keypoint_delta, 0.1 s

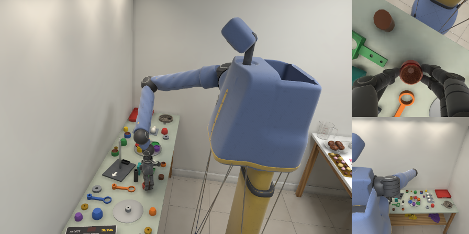R -93 1165 1307, 0 100 1, 32 0 -95, 48, tips 0 -36 176, 15 34 178, -15 35 178. Base. Camera 1979, 4 46 89, 100 -8 0

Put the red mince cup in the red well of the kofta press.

R500470503505501485495500513t500508498i500494499m500494499 B500500500
